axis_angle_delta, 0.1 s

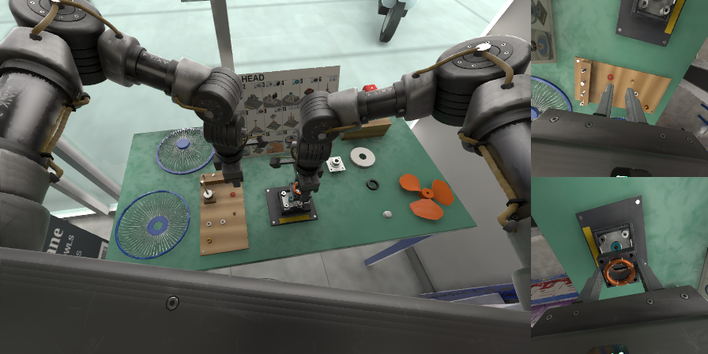R 458 -65 102, 0 0 -100, 97 26 0, 58. L 442 130 149, 0 0 -100, -97 -26 0, 22. Camera 120 8 696, 53 6 -85, 11 -99 0

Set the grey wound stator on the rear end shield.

right position: -0.7 1.8 0.1; rotation: 0.94 0.33 -0.03 0.2; gripper: 4.8
left position: -0.4 5.3 1.1; rotation: 0.85 0.50 0.19 0.4
